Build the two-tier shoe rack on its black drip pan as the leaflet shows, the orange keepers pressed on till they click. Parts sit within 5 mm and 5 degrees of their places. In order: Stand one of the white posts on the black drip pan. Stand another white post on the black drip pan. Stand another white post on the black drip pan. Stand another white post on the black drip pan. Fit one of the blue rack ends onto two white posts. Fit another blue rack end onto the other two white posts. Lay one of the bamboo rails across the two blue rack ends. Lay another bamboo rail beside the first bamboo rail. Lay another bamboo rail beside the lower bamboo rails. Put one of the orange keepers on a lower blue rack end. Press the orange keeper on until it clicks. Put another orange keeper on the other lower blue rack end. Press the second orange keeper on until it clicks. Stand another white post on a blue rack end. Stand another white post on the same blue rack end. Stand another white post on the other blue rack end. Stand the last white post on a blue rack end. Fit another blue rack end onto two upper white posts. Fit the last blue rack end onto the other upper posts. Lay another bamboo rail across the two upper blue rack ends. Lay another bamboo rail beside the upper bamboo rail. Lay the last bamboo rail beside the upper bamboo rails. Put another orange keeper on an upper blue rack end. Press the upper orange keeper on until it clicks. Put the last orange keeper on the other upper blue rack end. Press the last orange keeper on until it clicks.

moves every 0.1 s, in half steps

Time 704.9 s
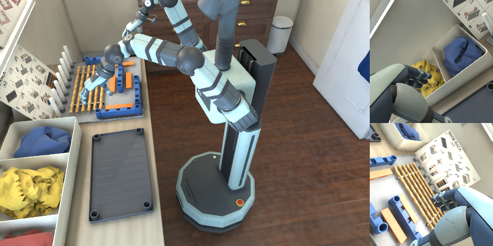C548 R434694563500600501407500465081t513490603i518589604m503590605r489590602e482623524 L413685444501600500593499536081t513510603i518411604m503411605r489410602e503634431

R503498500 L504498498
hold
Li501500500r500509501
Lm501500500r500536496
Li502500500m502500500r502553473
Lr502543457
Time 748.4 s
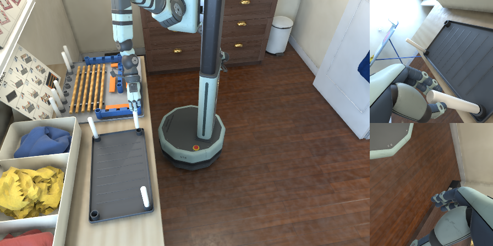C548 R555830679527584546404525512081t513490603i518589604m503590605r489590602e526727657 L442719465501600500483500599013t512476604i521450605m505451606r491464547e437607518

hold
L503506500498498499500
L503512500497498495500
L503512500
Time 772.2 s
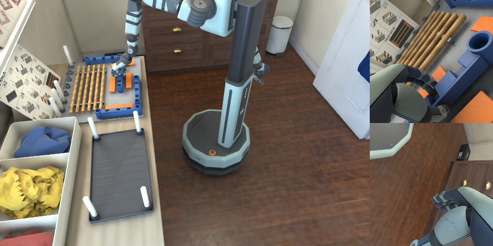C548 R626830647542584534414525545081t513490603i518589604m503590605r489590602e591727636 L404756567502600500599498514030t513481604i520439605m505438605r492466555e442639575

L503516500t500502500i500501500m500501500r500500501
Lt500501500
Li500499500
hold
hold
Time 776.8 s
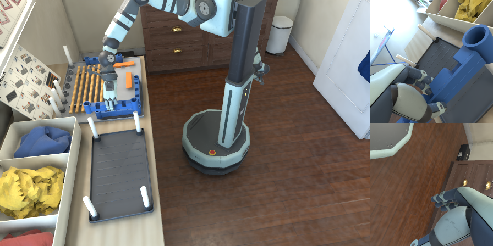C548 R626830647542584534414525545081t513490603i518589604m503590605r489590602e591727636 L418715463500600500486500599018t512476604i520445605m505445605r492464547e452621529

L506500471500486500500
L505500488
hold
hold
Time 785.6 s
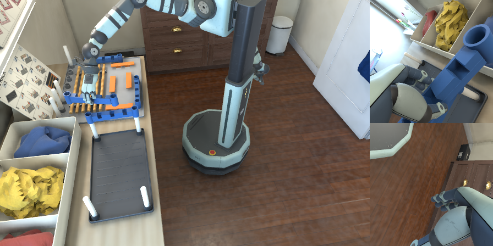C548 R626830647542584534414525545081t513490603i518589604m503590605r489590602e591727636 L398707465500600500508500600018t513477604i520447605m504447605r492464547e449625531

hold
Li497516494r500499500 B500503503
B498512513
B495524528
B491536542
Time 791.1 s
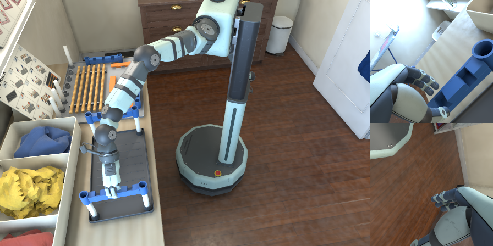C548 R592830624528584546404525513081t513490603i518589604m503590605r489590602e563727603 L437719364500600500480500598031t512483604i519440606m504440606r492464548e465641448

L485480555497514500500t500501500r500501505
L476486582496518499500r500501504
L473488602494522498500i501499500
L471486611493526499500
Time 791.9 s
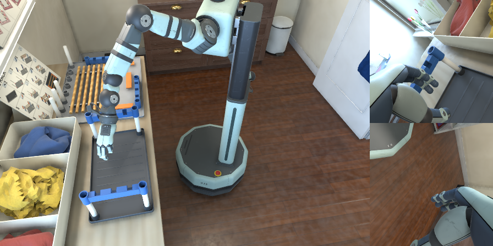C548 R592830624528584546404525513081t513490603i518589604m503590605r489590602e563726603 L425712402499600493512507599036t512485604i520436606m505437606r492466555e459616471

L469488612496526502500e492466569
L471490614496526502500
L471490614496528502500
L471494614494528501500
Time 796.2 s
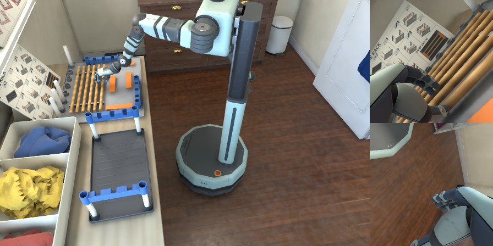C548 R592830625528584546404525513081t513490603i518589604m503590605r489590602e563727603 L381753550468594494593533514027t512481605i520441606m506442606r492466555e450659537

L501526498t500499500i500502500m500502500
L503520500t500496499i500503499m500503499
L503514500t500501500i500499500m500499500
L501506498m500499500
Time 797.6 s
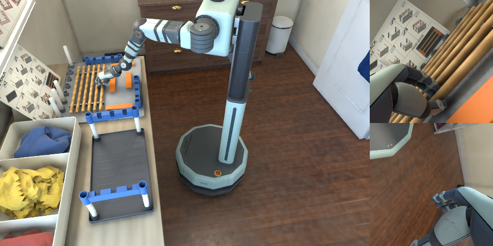C548 R592830625528584546404525513081t513490603i518589604m503590605r489590602e563727602 L381759550467594494593533514013t513473605i520447606m506447606r492466555e450664537

Lt501488495i499504498m499504497r500500497
Lt501488496i499506498m499506498
Lm500506498r500500498
Lm500506498r500500498
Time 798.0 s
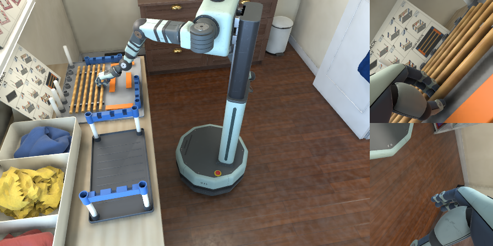C548 R592830625528584546404525513081t513490603i518589604m503590605r489590602e563727602 L381759550468594494593533514012t513471604i520447605m505447605r492466552e450664537

Lr500500498
Lr500500498
L501494498
L501476498r500499498
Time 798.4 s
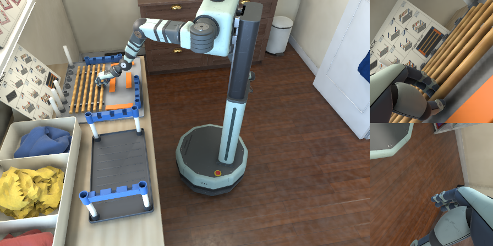C548 R592830625528584546404525513081t513490603i518589604m503590605r489590602e563727602 L381759550468594494593533514012t513471604i520447605m505447605r492466550e450664537

L503452497
L503432490
L508424475501500498500r500499499
L515422450501500496500
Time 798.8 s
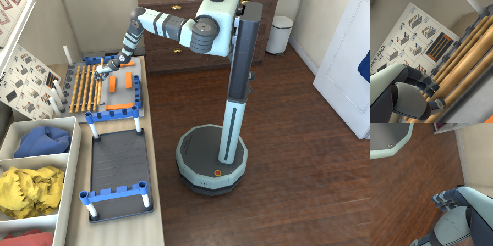C548 R592830625528584546404525513081t513490603i518589604m503590605r489590602e563727603 L382745547468595495594532514012t513471604i520447605m505447605r492465548e449651535

L523424428501500493500
L528426416501498493500
L527426414501498493500r500499499
L527428414501498493500
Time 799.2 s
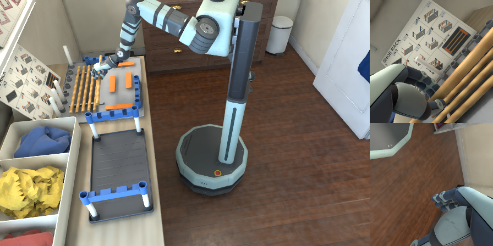C548 R592830625528584546404525513081t513490603i518589604m503590605r489590602e563727602 L386731533472596495595528515012t513471604i520447605m505447605r492464548e449630525

L527428414501500493500
L529428412501500493500
L528430409501500493500
L531436406501498493500
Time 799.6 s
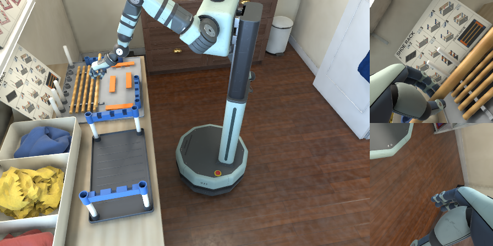C548 R592830625528584546404525513081t513490603i518589604m503590605r489590602e563727602 L393715512478597496596523516012t513471604i520447605m505447605r492464547e455613509

L531444403501498493500
L533452400501498493500
L533460397501500493500
L536470394502500491500
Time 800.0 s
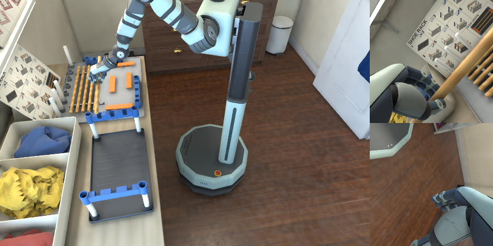C548 R592830625528584546404525513081t513490603i518589604m503590605r489590602e563727603 L399707495482598497597518517012t513471604i520447605m505447605r492464547e464602491

L537478393502498491500
L538486391501498493500
L538494391501498493500
L537506393501500493500e537504440
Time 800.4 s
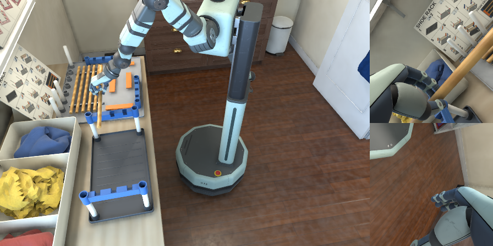C548 R592830624528584546404525513081t513490603i518589604m503590605r489590602e563727603 L408704470488599498598512518012t513471604i520447605m505447605r492464547e475600473

L537512393501500493500e517506470
L537516393501498493500e496506492
L537516396501498493500e482512500
L536516394501498493500e479522491
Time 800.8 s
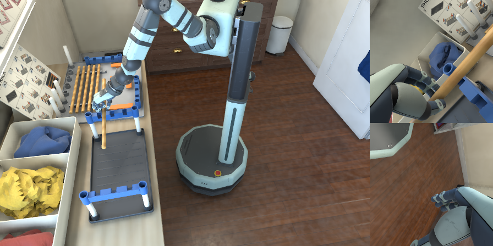C548 R592830624528584546404525513081t513490603i518589604m503590605r489590602e563726602 L415708447493600499598507519012t513471604i520447605m505447605r492464547e476601469

L536518394499500494500e481530479
L537518393499500494500e491534461
L538518394501498493500e504536449
L537516398502498494500e513538443
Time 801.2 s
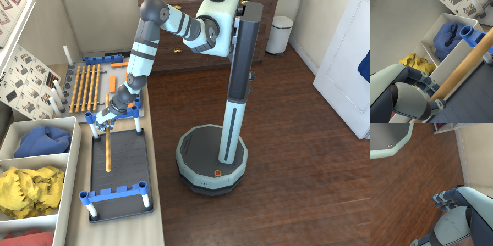C548 R592830624528584546404525513081t513490603i518589604m503590605r489590602e563726602 L423712425498600500598502519012t513471604i520447605m505447605r492464547e474608461

L533514410501498496500
L525510430501500496500
L517506454500500497500
L509502476
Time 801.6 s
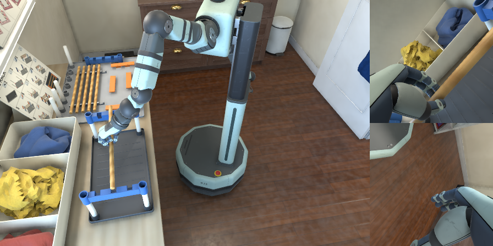C548 R592830624528584546404525513081t513490603i518589604m503590605r489590602e563727603 L428714412501600501598499519012t513471604i520447605m505447605r492464547e476614453

hold
hold
hold
hold
hold
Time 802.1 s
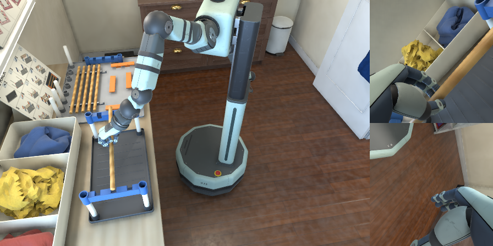C548 R592830624528584546404525513081t513490603i518589604m503590605r489590602e563727603 L428714411501600500598499520012t513471604i520447605m505447605r492464547e477615452

L502498504t500490497i499506498m500506497
hold
L501498506
hold
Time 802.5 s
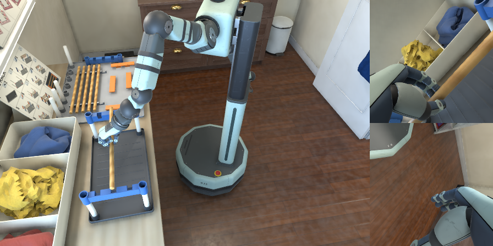C548 R592830624528584546404525513081t513490603i518589604m503590605r489590602e563727603 L428714412501600500598499520012t512472604i519448605m506448604r492464547e477615452

hold
L502502504506500499500
L502508507510498500500
L503516505510498500500
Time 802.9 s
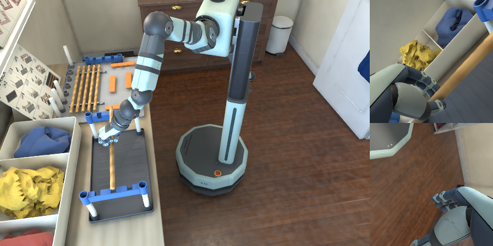C548 R592830624528584546404525513081t513490603i518589604m503590605r489590602e563727603 L428715412501600503598498520012t512472604i519448605m506448604r492464547e477616451

L502520501506500502500
L503518497
L502512494
L501508496
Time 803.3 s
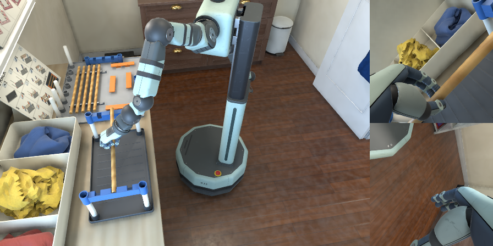C548 R592830624528584546404525513081t513490603i518589604m503590605r489590602e563727603 L428719412500600507598499520012t512472604i519448605m506448604r492464547e477619449

L501506498498500499500
L503508503496500499500
L502510504493500499500
L501512506494500498500
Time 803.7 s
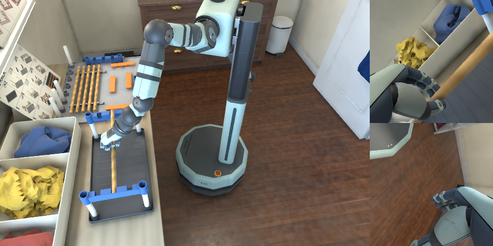C548 R592830624528584546404525513081t513490603i518589604m503590605r489590602e563727603 L428721412501600504598499520012t512472604i519448605m506448604r492464547e476620449

L501508506496500499500
L502504504
hold
hold
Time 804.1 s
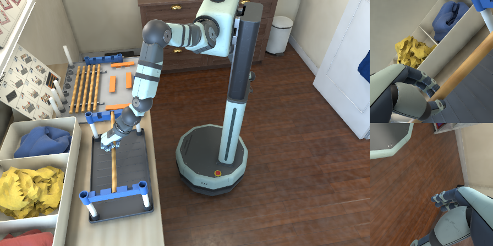C548 R592830624528584546404525513081t513490603i518589604m503590605r489590602e563727603 L428723412501600502598498520012t512472604i519448605m506448604r492464547e476621449

hold
Lt501494498i500503499m500503499
L502496501t499500500i500501500m500501500
L502494501t500501500i500499500m500499500
L502490501
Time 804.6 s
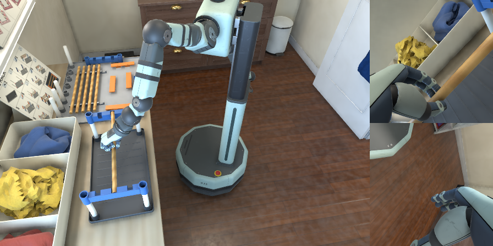C548 R592830624528584546404525513081t513490603i518589604m503590605r489590602e563727603 L428722412501600502598498520015t512474605i520447605m506447605r492464547e476620449

L500480503t500501500i500499500m500499500
L501468506i500498500m500499500
L498464512t500506500i500495500m500495500r500501502
L494468523499500502500r500502505
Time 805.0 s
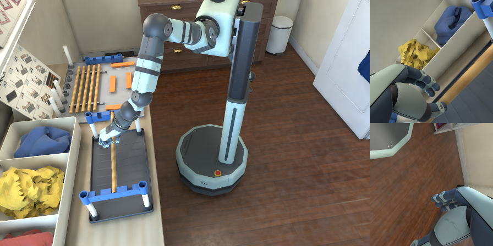C548 R592830624528584546404525513081t513490603i518589604m503590605r489590602e563727603 L428716413501600502598499520021t512477605i520443605m506444605r492464548e476617451

L485478547r500502506
L474486569499500504500m500499501r500501505
L466490588498502506500r500501504
L463490602499502507500r500500502
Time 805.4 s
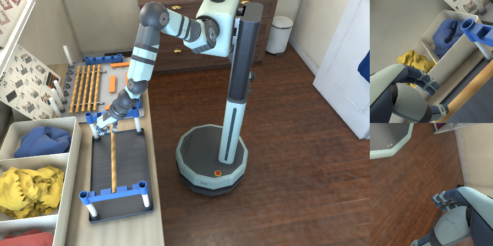C548 R592830624528584546404525513081t513490603i518589604m503590605r489590602e563727603 L421714428498600501598502519025t512479604i520442605m506442605r492466555e473611459

L462490606499500507500
L462490606498500509500r500500501
L462492606496502507500e481480552
L462496606498502506500e478486555
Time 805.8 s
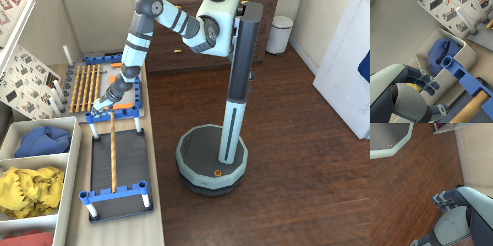C548 R592830624528584546404525513081t513490603i518589604m503590605r489590602e563727603 L413712449492600499598508519025t512479604i520442605m506442606r492466556e469606470

L462508606499502507500
L463520604499502507500
L463528602498500509500
L463532602498500509500
